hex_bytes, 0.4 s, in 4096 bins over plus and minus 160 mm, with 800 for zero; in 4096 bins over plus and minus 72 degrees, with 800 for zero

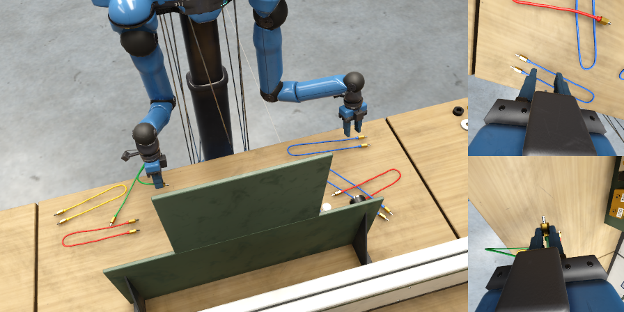R -344 1297 797, 4 97 -25, 17 -25 -95, 16. L 389 1340 1036, 10 97 -24, -91 0 -41, 37. Base. Camera 1473, -5 82 57, 100 6 0

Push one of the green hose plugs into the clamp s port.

8139487587857ED3CFFFF80080080080080080099E800800800
